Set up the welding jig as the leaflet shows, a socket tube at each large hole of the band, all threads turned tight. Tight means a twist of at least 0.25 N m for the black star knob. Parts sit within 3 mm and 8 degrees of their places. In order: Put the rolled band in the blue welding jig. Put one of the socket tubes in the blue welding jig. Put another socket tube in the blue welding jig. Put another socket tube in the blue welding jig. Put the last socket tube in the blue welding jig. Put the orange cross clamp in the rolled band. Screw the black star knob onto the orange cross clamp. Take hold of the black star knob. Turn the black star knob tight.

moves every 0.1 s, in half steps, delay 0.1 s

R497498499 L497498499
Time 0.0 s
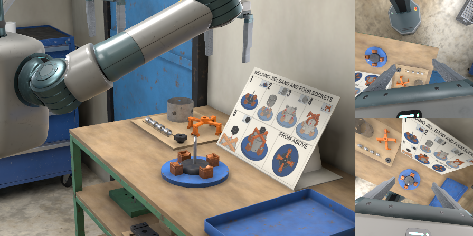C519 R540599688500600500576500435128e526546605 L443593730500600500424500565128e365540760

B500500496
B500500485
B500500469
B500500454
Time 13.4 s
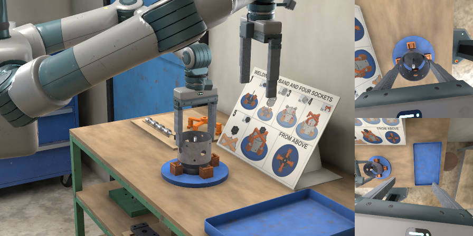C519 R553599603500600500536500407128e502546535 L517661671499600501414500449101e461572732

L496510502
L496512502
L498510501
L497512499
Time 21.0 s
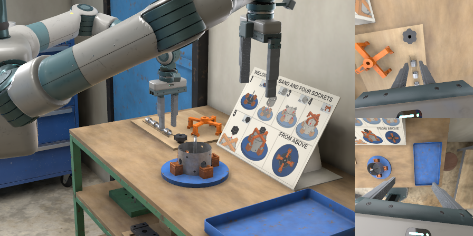C519 R553599603500600500536500407128e502546536 L493678753499600500414499449038e415585777

L501522497
L499514498
hold
hold
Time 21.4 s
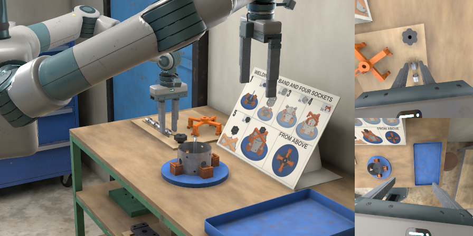C519 R553599603500600500536500407128e502546536 L493682752499600500414499449038e417586777

hold
L497498499499502498463
hold
hold
L497498499500500500500
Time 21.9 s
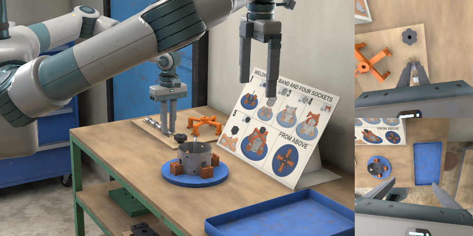C519 R553599603500600500536500407128e502546536 L493682752500600500414500449021e416587777

hold
hold
L499478498
L500456496
L502424487
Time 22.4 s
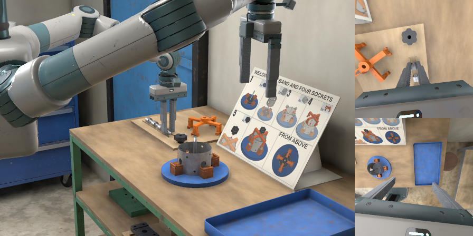C519 R553599603500600500536500407128e502546536 L493681752500600500414500449021e416586777

L506404472
L514400450
L523410423e542450469
L530434398
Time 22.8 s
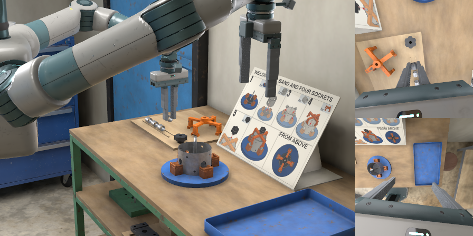C519 R553599603500600500536500407128e502546536 L495667747500600500414500449021e416580776

L536452379
L540468369
L540474366
L539478364e589484429
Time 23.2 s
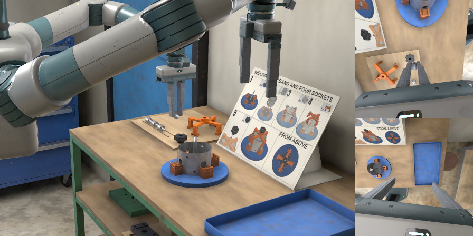C519 R553599603500600500536500407128e502546536 L502659728500600500414500449021e426574769

L539478364e586482423
L541478363e585482417
L542478365
L542478365
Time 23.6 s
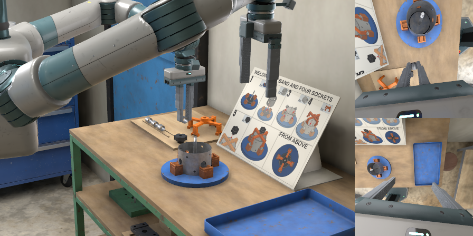C519 R553599603500600500536500407128e502546536 L509655706499600500414499449021e440571757

L540478366
L540478366
L540478366
L540478366e567490386
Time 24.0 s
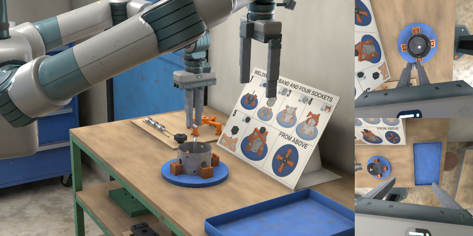C519 R553599603500600500536500407128e502546536 L516652684499600500414499449021e453569742

L539480367e561494384
L534486380
L529498399
L520516431
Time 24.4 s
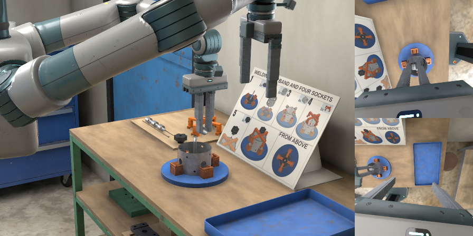C519 R554599603500600500536500407128e502546535 L523650665499600500414499449021e464567724

L510536459
L502552483
L496566497
L496570505
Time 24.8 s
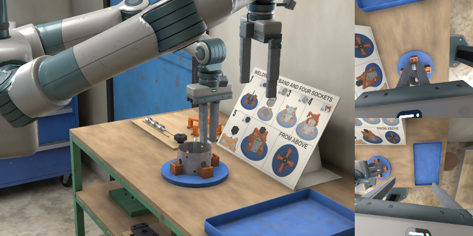C519 R553599603500600500536500407128e502546536 L526656656499600500414499449021e468571716

L494572505
L494566505
L494556505
L496538505
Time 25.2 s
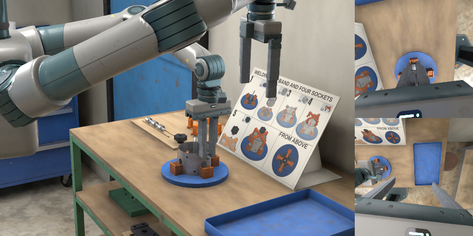C519 R554599603500600500536500407128e502546536 L525667656499600500414499449021e469578717

hold
hold
hold
hold
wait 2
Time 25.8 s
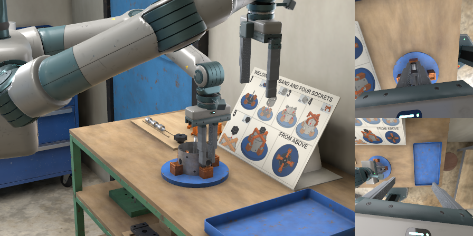C519 R553599603500600500536500407128e502546536 L525671657500600500414500449021e469581717

L496498502
L495498503
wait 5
L497500504
L497504504
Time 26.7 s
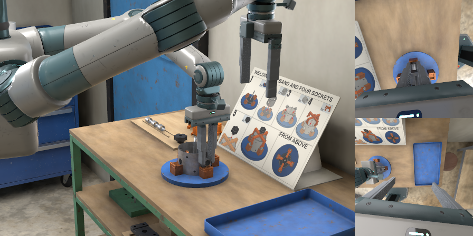C519 R553599603500600500536500407128e502546536 L525671657500600500414500449021e469581717

L497508504
L496512502
L496512502
L496512500
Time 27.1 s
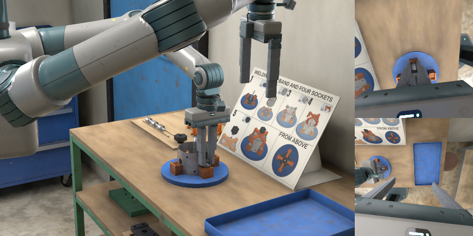C519 R553599603500600500536500407128e502546536 L525673657499600500414499449021e469581718

hold
hold
hold
L498498501500500500511
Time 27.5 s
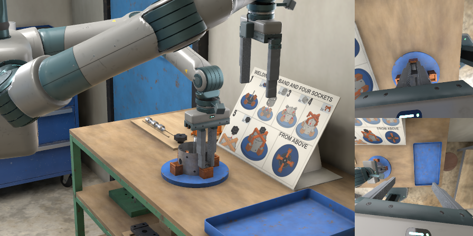C519 R553599603500600500536500407128e502546536 L525674657500600500414500449021e470582718

hold
hold
hold
hold
L498484501
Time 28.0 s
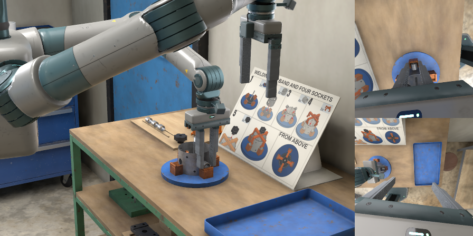C519 R553599603500600500536500407128e502546536 L525674657499600500414499449032e470583717

L497462499
L501430497
L500400496500500500506
L499394498e490440494
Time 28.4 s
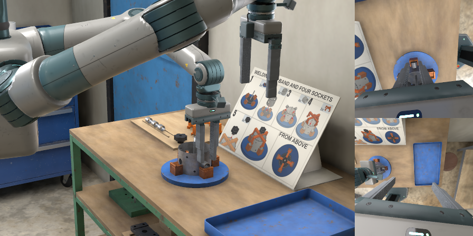C519 R554599603500600500536500407128e502546536 L525668657500600500414500449032e469580717

L497404506
L488432529
L478458557
L464482591
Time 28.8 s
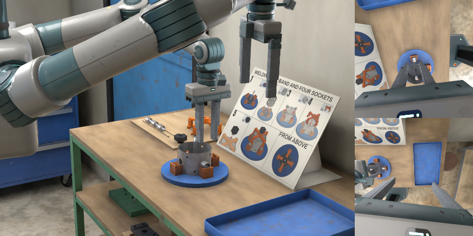C519 R553599602500600500536500407128e502546536 L525654657500600500414500449038e467570718

L455500616
L449510631
L446516634
L445516637e431508606
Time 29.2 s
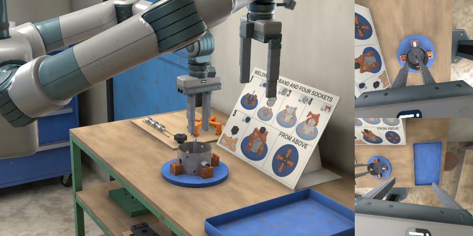C519 R553599603500600500536500407128e502546536 L518653677500600500414500449038e459569733

L445518637e429508598
L445516637
L445518637
L445518637
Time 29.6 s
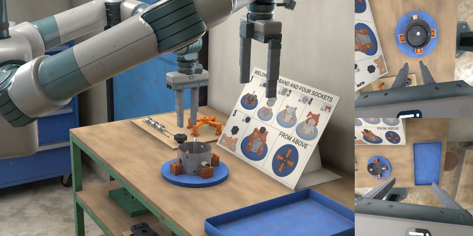C519 R553599603500600500536500407128e502546535 L509656699500600500414500449038e447570751

L445518637
L447518636e415518574
L447518636e414518568
L447516636e413516562
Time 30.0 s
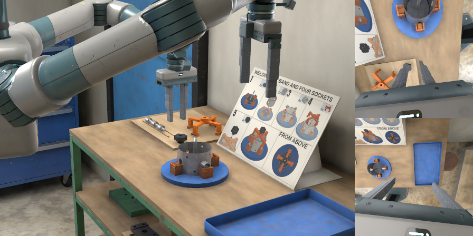C519 R553599603500600500536500407128e502546535 L500660721500600500414499449038e432573765

L445518637
L447516636
L447518636
L447520636
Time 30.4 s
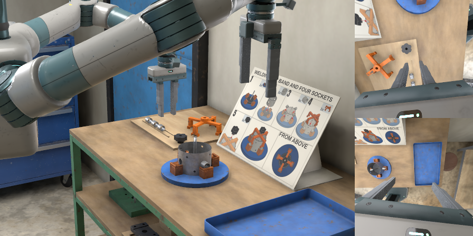C519 R553599603500600500536500407128e502546536 L492663744500600499414499449038e417576775

L447522636e426522535
L450532625502498499500
L456544611
L467554583
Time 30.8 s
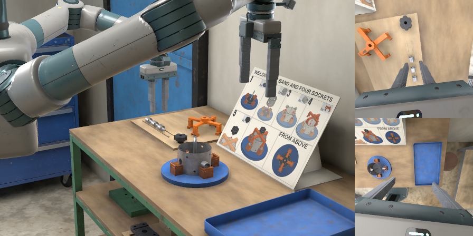C519 R553599603500600500536500407128e502546536 L483667766500600499414499449038e403580782

L478556552
L488542524
hold
L498506501
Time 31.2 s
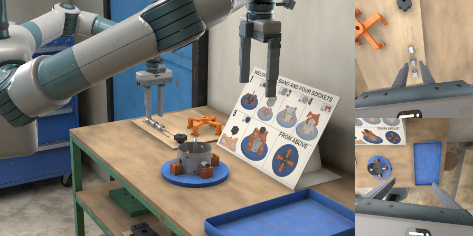C519 R553599603500600500536500407128e502546536 L480676775500600500414500448038e398585784

hold
hold
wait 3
L500498496
hold
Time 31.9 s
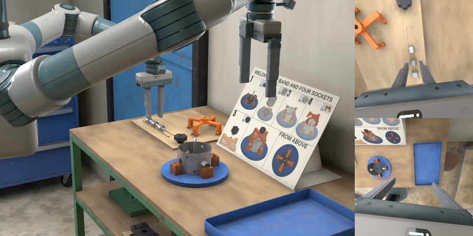C519 R553599603500600500536500407128e502546536 L480676775500600500414500448038e398585784

hold
hold
L501508497
L503520496
L502530495
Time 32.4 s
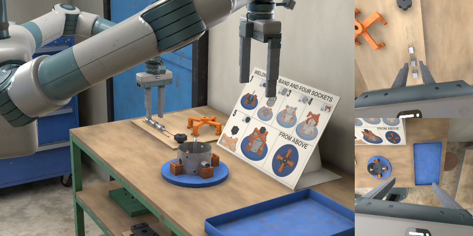C519 R553599603500600500536500407128e502546536 L480676774500600500414500448038e398586784

L502530495
L500522496
L501512497
hold
